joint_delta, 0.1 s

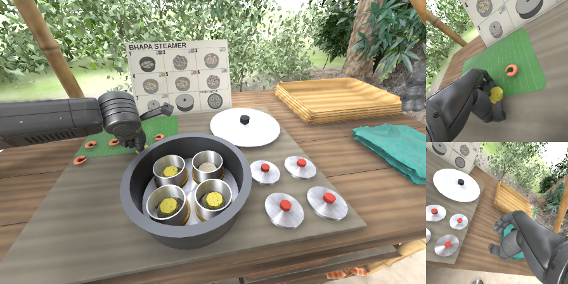R joints 131 65 -69 106 -90 104 -140, 455 -325 242, -1 0 -100, 100 0 -1, 33, tips 15 23 124, 23 71 125, 7 71 125, -10 40 66, -21 39 59. L joints 129 46 -116 105 68 -80 94, 579 262 14, 0 0 -100, -84 -55 0, 22, tips 16 -21 106, 17 -72 107, 7 -43 69, -10 -41 62, -21 -40 55. Torso joints 152. Base. Camera 193 5 379, 77 6 -63, 6 -100 -1

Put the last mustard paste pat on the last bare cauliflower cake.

R500500500500500500500501t500499500i500500500m500500500r500500500l499500500 L503501502499504498496498t500500500i500502500m500500500r500500500l500500500 B500500500
